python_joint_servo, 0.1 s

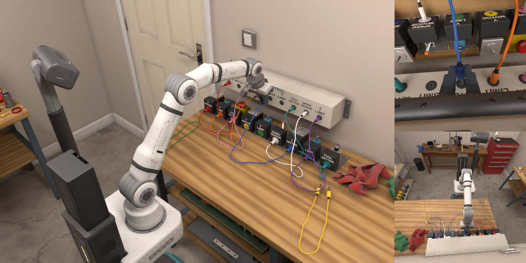R joints 5 34 72 2 52 -4, 764 -57 196, 39 -1 -92, 3 100 0, 14. Torso joints 382. Base. Camera -434 -910 1110, 54 60 -59, 69 -71 -9
arm.servo_j([0.088, 0.588, 1.252, 0.031, 0.904, -0.077])
arm.gripper.move(0.014)
torso.move(0.382)
base.move(0.000, 0.000, 0.000)

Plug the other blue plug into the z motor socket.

arm.servo_j([0.088, 0.597, 1.237, 0.031, 0.910, -0.076])
arm.gripper.move(0.000)
